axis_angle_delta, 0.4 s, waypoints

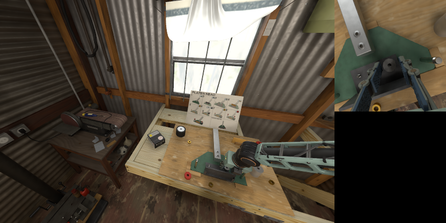R 450 66 65, 33 5 -94, 15 -99 0, 43. Base. Camera -6 181 689, 69 43 -58, 53 -85 0

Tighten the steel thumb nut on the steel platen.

position: 0.4 0.2 0.3; rotation: 0.02 0.69 -0.73 18.8
